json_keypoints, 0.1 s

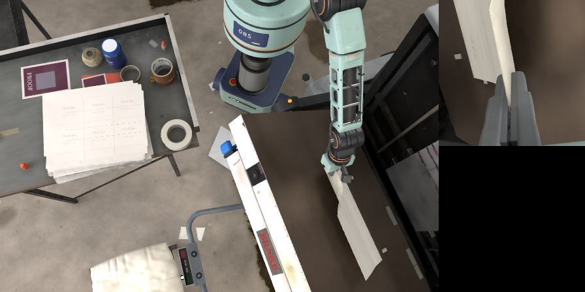R 555 475 191, 23 20 -95, 71 -70 3, 0. Camera 936 247 1381, -25 -13 -96, -43 90 0
{"arm": {"points": [527.1, 451.2, 305.2, 547.5, 481.8, 190.6, 561.8, 467.7, 191.1]}}

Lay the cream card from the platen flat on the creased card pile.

{"arm": {"points": [539.9, 425.3, 355.5, 544.7, 472.5, 244.8, 558.8, 458.6, 241.3]}}
